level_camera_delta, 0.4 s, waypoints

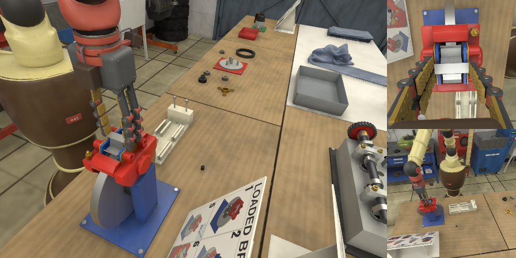R -134 308 338, 1 100 1, -92 0 39, 55. Base. Camera 605, 4 65 76, 100 -7 0

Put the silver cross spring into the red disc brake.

R500503500500500500515
